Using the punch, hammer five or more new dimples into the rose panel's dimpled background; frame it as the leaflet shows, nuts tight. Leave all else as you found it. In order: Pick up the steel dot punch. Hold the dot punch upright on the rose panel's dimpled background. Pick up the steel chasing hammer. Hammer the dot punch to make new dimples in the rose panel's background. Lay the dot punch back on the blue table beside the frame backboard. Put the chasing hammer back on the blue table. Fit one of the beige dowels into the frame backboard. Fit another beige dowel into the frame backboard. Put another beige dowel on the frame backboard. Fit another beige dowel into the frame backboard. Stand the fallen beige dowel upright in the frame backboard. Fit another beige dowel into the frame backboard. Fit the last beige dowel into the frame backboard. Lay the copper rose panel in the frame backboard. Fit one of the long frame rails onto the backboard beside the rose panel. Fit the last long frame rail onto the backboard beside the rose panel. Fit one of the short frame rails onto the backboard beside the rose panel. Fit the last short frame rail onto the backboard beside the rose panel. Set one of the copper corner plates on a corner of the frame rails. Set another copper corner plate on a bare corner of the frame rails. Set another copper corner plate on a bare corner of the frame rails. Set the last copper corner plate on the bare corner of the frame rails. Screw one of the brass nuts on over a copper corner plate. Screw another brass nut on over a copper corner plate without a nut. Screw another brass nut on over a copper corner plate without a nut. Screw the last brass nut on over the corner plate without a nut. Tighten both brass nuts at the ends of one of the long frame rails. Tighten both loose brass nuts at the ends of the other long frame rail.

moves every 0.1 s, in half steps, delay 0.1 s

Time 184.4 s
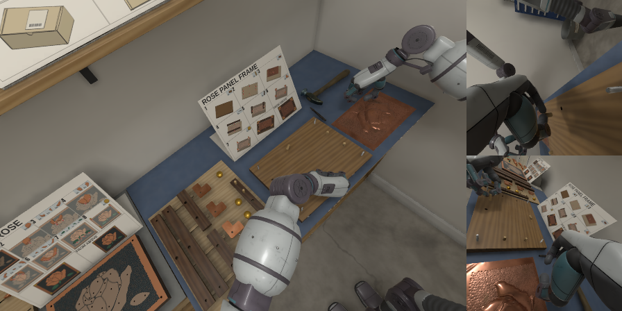C558 R601676409501600500400501502012t525536633i526581635m508555593e695643326 L559685335528562573407499536000t524456633i528432636m509444579e474637206

L508538501
L500520497
hold
L500500500
hold
L501502502499500498500
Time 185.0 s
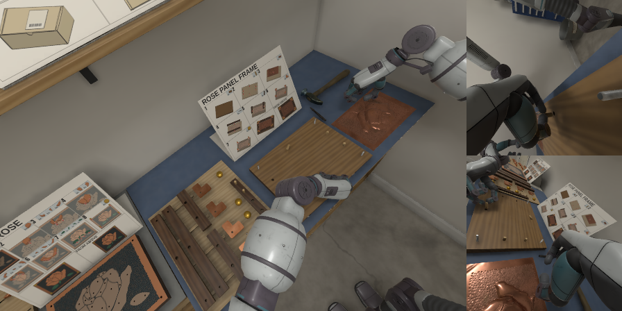C558 R601675409501600500400501502012t525536633i526581635m508555593e695643326 L560690335528562573407499536000t524456633i528432636m509444579e476639207

L503504500
L503508500499500498500
L502512499499500498500
L502512499
L500506500
